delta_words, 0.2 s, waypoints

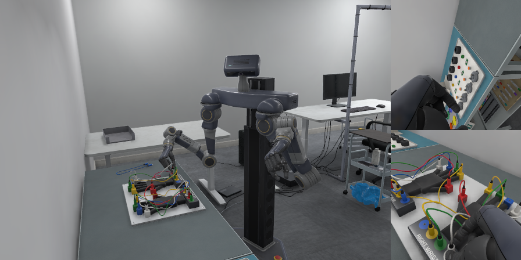R -153 612 1499, 41 85 -33, -65 2 -76, 0, tips 15 37 125, 16 58 126, 7 45 63, -10 43 57, -21 42 52. L 311 456 1005, 23 77 -60, 93 0 36, 11, tips 15 -28 124, 15 -66 126, 6 -43 74, -10 -40 66, -22 -39 60. Base. Camera 1451, -1 25 97, 100 4 0

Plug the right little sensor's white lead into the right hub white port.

R down 5 tipaway 0t501511496i502487496m500500499r499500499l500499500 L right 0 tipaway 0 open 1t500499500i500500500m500500500r500500500l501500499 B500500500
